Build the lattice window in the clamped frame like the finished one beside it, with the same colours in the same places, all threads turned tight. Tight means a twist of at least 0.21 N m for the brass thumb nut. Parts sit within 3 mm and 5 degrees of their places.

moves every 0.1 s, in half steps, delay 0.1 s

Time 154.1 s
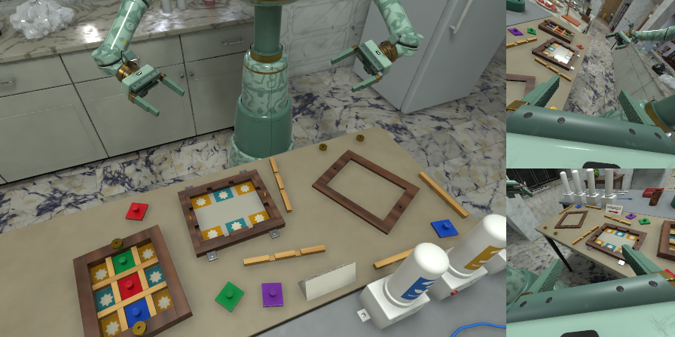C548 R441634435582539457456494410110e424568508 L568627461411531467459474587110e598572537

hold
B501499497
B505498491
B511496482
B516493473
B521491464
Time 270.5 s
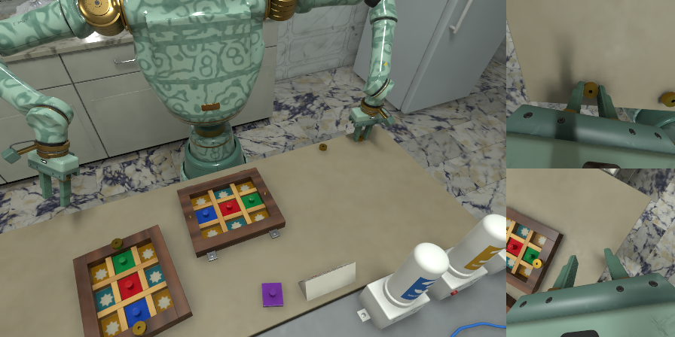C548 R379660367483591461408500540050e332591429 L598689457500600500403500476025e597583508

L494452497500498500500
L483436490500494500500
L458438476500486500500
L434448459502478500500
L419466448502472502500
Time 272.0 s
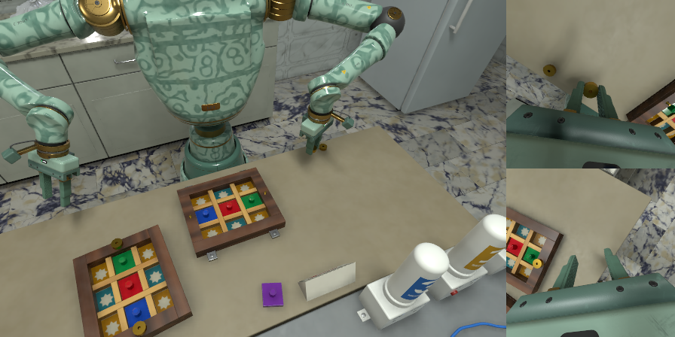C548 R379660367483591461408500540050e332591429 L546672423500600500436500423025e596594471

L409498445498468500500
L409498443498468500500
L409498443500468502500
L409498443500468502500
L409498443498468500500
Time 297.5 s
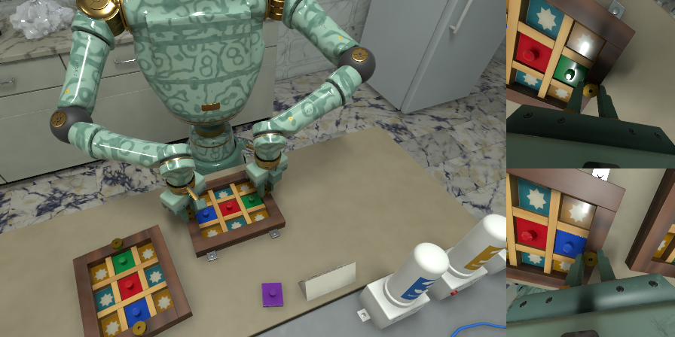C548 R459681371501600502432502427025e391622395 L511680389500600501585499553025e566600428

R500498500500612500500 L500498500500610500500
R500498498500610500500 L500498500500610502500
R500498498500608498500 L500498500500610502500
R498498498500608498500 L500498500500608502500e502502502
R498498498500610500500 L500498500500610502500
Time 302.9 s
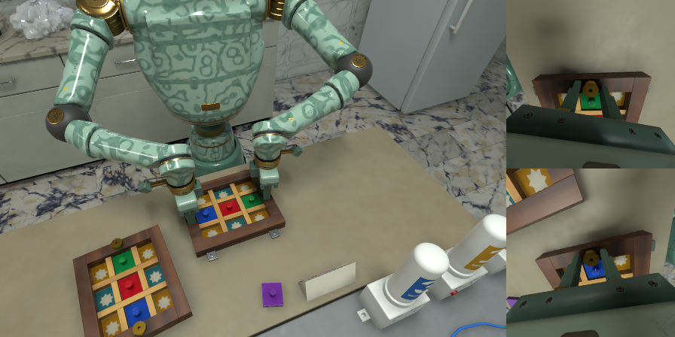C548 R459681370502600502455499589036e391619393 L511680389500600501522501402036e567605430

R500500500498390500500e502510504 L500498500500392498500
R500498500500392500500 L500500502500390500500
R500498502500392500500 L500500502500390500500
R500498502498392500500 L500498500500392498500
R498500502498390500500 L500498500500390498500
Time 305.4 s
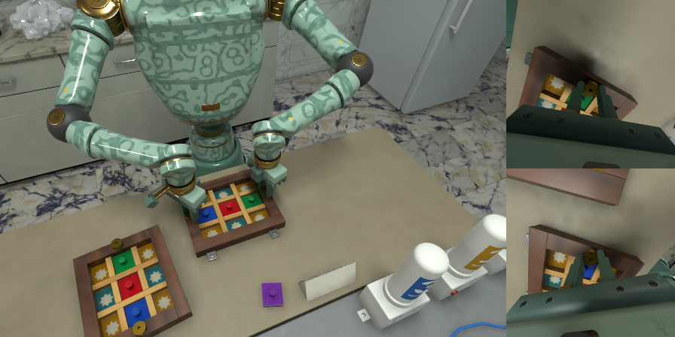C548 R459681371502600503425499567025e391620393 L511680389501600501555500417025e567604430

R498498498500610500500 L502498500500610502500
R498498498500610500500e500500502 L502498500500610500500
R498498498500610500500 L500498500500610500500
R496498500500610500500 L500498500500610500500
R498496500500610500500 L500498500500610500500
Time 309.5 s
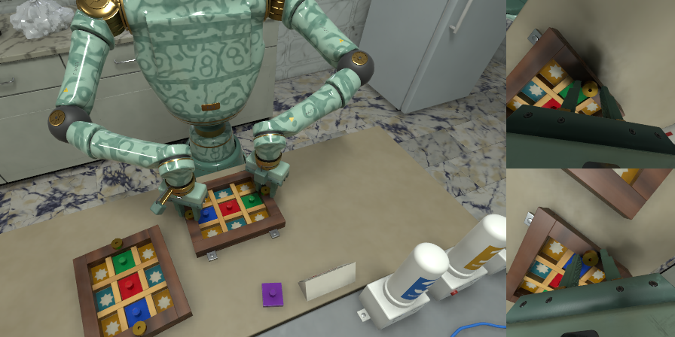C548 R459681370502600502402501518036e391621394 L511680389500600501591500458036e567603429

R500498500500390502500 L500498500500390500500
R500498500500392502500 L500500500500392500500
R500500502500392500500 L500500500500392498500
R500500502500390500500 L498498502500390498500
R500500500500390500500 L498498502500390500500
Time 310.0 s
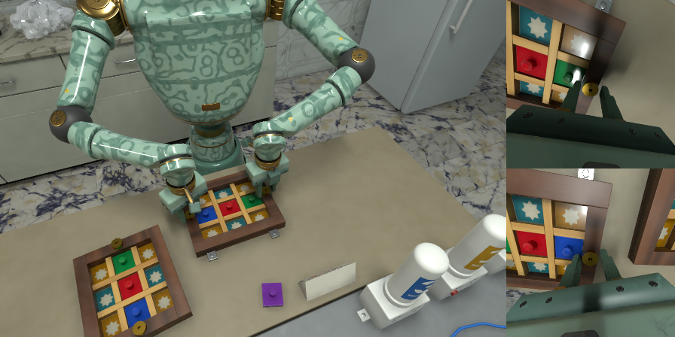C548 R459681370501600502434502425036e391621394 L511680389501600502583499556036e566601428

R500500500500390500500e499510506 L500498502500390500500
R500498502500406500464 L502500500500406500464
R500498502500480500500 L500498500500480500500
R500498500500564500500 L500498500498564500500
R500498500500602500500 L500498500498602500500
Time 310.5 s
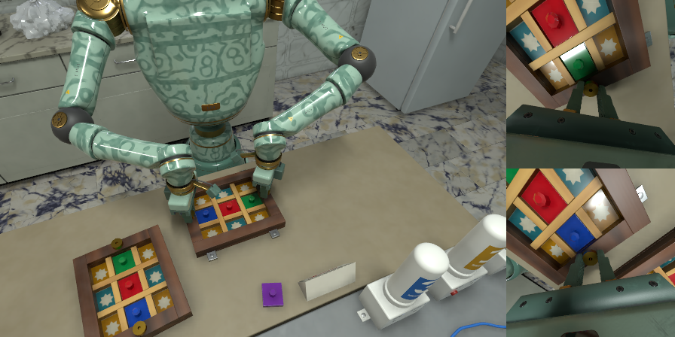C548 R459681370501600502485502401025e391623395 L511680389500600502539498592025e566599428

R500498500500610500500 L500498500500610500500
R500498500500610500500 L500498502500610502500
R500498500500610500500 L500498502500610502500
R500498498498610500500 L500498502500610500500
R498498498498612500500 L500498502500610500500
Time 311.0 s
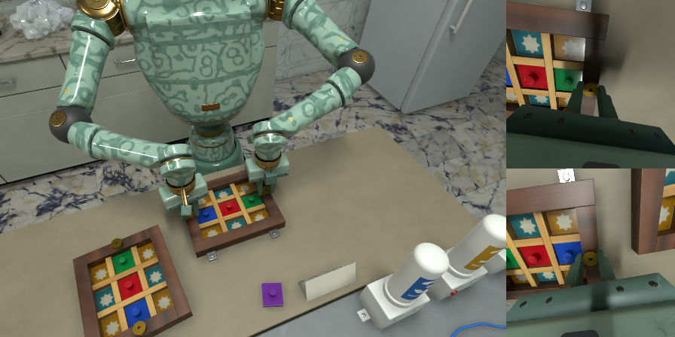C548 R459681371501600502408502461025e391621394 L511680389500600501599500515025e567602429

R498498498500610500500 L500498502500610500500
R498498498500610500500 L500498502500610500500
R498498498498610500500 L500498500502610502500
R498498498498612500500 L500498500502612502500
R498496498500610500500 L502498500500610502500
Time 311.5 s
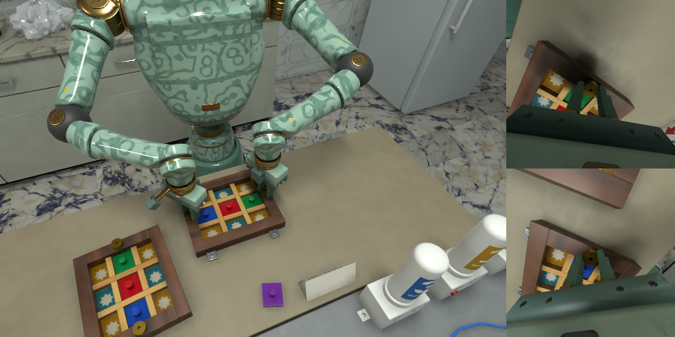C548 R459681371501600502419500559025e391620394 L511680389500600502564501423025e566604430

R498496498500610500500 L502498500500610502500
R498496498500610500500 L502498500500610500500
R498496498500610500500e498500502 L502498500500610500500
R498496498500610500500 L502498500500610500500
R498496500500610500500 L502498500500610502500
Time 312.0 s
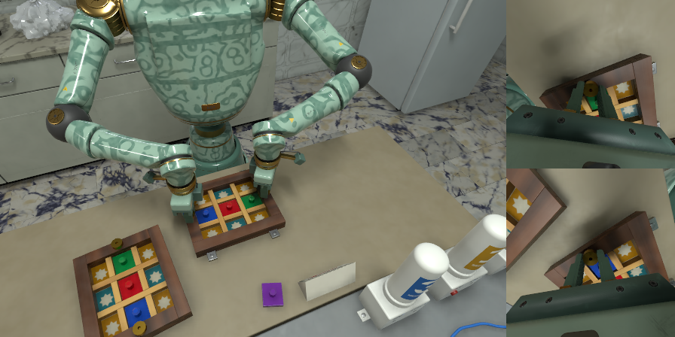C548 R459681371501600502508498600025e391619393 L511680389500600501467501406025e567606431

R498496500500610500500 L502498500500610502500
R498496500500612500500 L502498500500610500500
R498496500500610498500 L502498500500610500500
R498496500500610498500 L500498500500610500500
R498496500500610500500 L500498500500608502500
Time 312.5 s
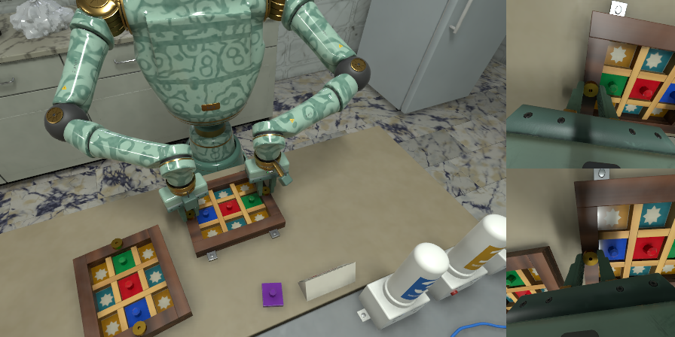C548 R459681370501600502590498544025e391618393 L511680389500600502402501480025e566608432

R498496500500610500500 L500498500500610502500
R498496500500610498500 L500498500500610502500
R500496500500610498500 L500498500500610502500
R500496500500610500500 L500496500500610502500
R500496500500602500500 L500496500500602502500
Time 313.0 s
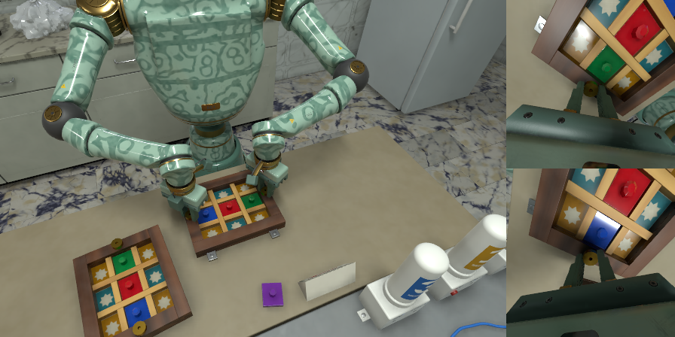C548 R459681371501600502584500446025e390617392 L511680389501600501432500573025e566610432

R500496498500564498500 L500496500500566502500
R500496498500524500500
hold
hold
R500500500500500500500
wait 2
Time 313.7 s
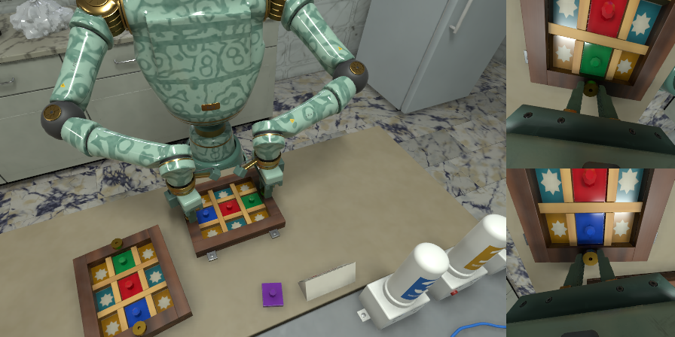C548 R459681371501600502556501417025e390616391 L511680389501600501465499594025e566611433

hold
R500500500500500500500
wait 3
R500498500500490500511 L500496500502492500511
R500498500498452500500 L500496500500454500500
R500496500498412500500 L500498500500414500500
R500496500500392500500 L500500502500394500500
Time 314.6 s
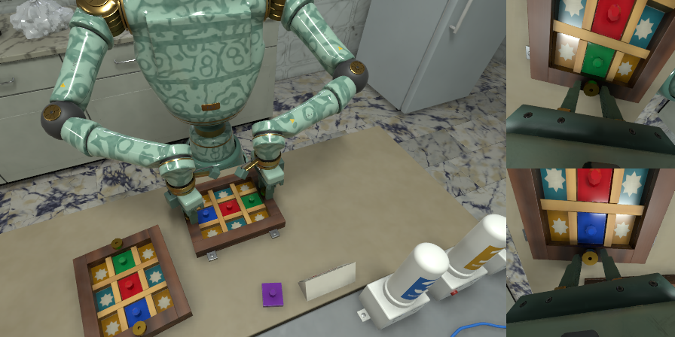C548 R459681370501600502568500426036e390616391 L511680389501600501452499588036e566611433

R500498500500390502500 L500500502500392500500
R500500502500392502500 L500500502500392500500
R500500502500392500500 L500500502500390500500
R500500502500390500500 L500498502500390498500
R500500502500390500500 L500498502500392498500
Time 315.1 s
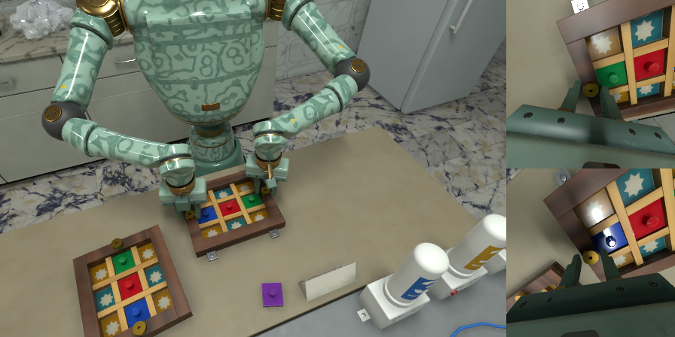C548 R459681370502600502598498519036e390617392 L511680389500600501400500506036e567609432

R500498500500390502500 L500500500500392498500
R500498500498390502500e501510506 L500500500500390500500
R500498500498392500500 L500498500500390500500
R500500502500392500500 L500498502500390498500
R500500502500390500500 L498498502500390498500
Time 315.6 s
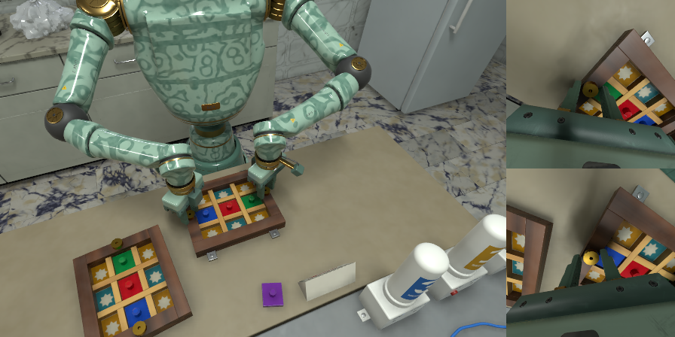C548 R459681370502600502535498594036e391619393 L511680389500600501443501418036e567607431

R500500502500390500500 L498500500500392500500
R498498500498388502500 L500500500500390500500
R500498500498390502500 L502498502500390498500
R500498502500390500500 L500498502500390498500
R500500502500390500500 L500500502500388498500
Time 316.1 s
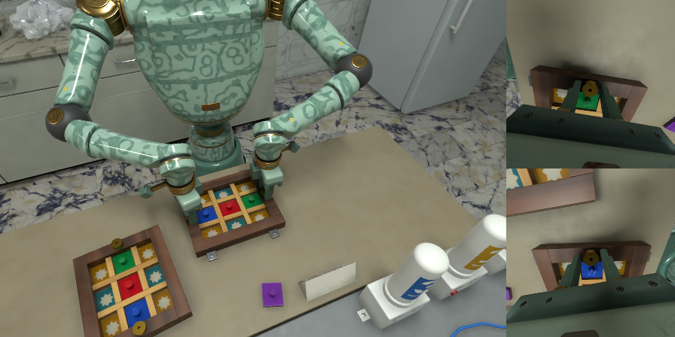C548 R459681370501600502438499578036e391619393 L511680389500600501541501409036e567605431

R500500500500392500500e501510506 L500500500500390500500
R500498500500390500500 L500498500500392500500
R500500502498390500500 L500498500500392500500
R500500502498392500500 L500498502500390498500
R500498500500392500500 L500498502500390498500
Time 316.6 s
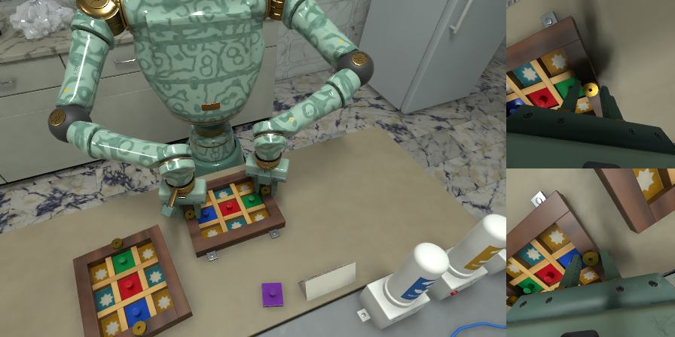C548 R459681370502600502401502486036e391621394 L511680389500600501599500488036e567603430

R500498500500390500500 L500498500500390500500
R500498500498390500500 L500500500500390500500
R500500502498390500500 L500500502500392498500
R498500502500392502500e502510504 L498498502500392498500
R498500502500404502464 L500498500500404500464
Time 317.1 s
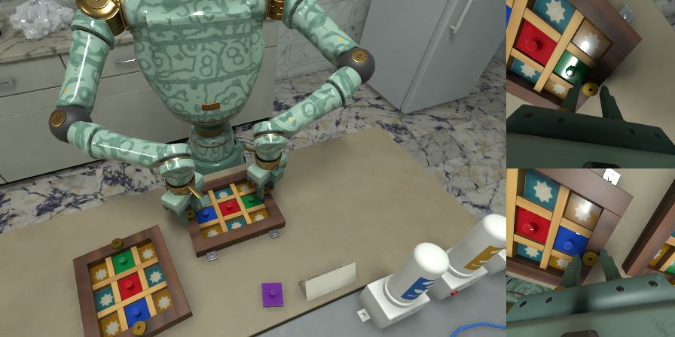C548 R459681370502600502460502408036e391621395 L511680389500600502562498579036e566601429

R500500500500482500500 L500500500500480500500
R502498500500564500500 L500500502500558500500
R500498500500604500500 L500500500500596502500
R500498500500614498500 L500498502500604502500
R500498498500614498500 L500498502500604502500
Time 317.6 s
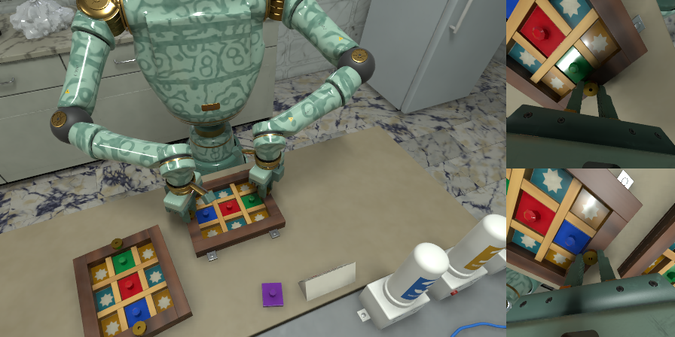C548 R459681371501600502457502410025e391622395 L511680389500600502562498579025e566601428

R500498498500614500500 L500498502500604500500
R500498498500612500500 L500498502500602502500
R500498498500612500500 L500498502500602502500
R498498498500612500500 L500498502500602502500
R498498498500614500500 L500498502500604502500
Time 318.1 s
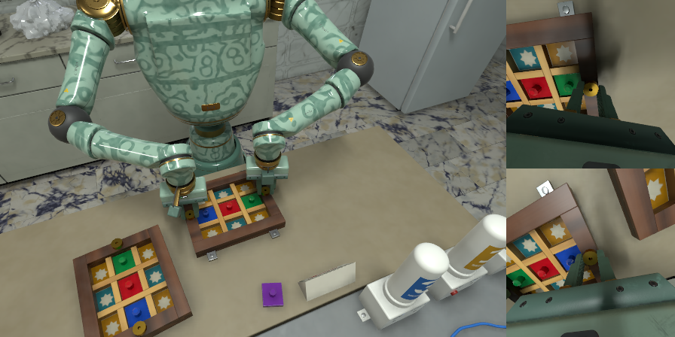C548 R459681371501600502400501491025e391621394 L511680389501600501600500494025e566603429

R498498498498614500500 L502498502500604502500
R498498498500614500500 L502498502500604502500
R498496498500612500500 L502498502502602500500
R498496498500612500500 L502498500502602500500
R498496498500612500500 L502498500500602500500
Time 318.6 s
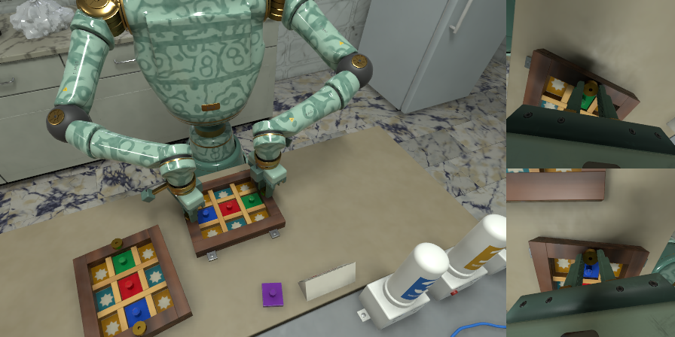C548 R459681371501600502443499582025e391620393 L511680389500600501551501414025e567606431

R498496498500614500500 L502498500500604500500
R498496498500612500500 L502498500500602500500
R498496500500604500500 L502498500500596502500
R498496500500568500500 L502498500500562500500
hold
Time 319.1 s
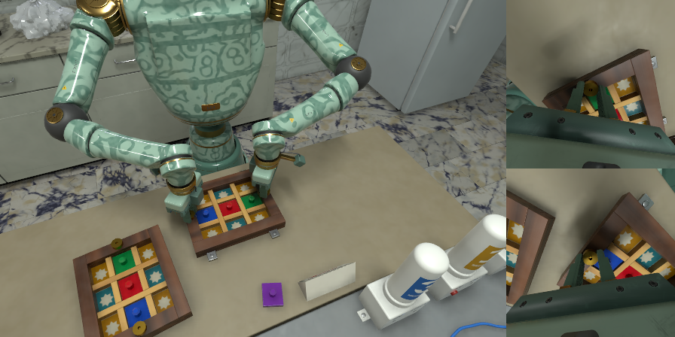C548 R459681371501600502540498592025e391618392 L511680389500600501460501408025e567608431

hold
R498496500500502500500
hold
R498496500500504500500 L502498500500502500500
R498496500500520500500e498504504 L502498500500518500500
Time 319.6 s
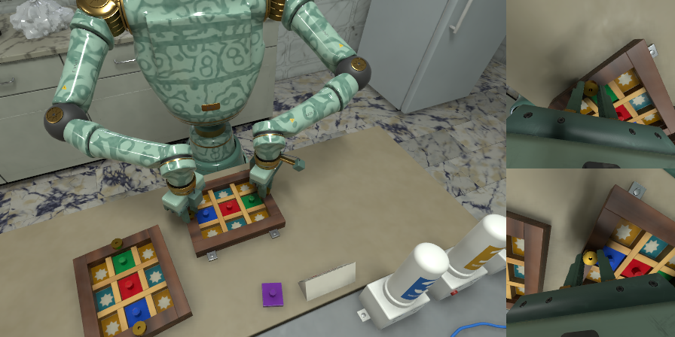C548 R459681370501600502549498587025e391618392 L511680389500600501452501413025e567608431

R498496500500536500500 L502498500500534500500
R498496500500544500500 L502498500500542500500
R498496500500546500500 L502498500500544500500
R498496500500546500500 L502498500500544500500
R498496500500546500500 L502498500500542500500
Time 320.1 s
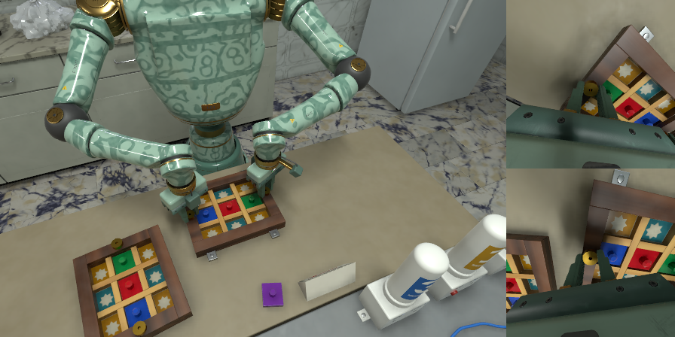C548 R459681370501600502573498568025e391618393 L511680389500600502428501431025e567609432

R498496500500546498500 L502498500500542500500
R498496500500546498500 L502498500500544500500
R498496500500546500500 L502498500500544500500
R498496500500548500500 L502498500500544500500
R498496500500548500500 L502498500500544502500
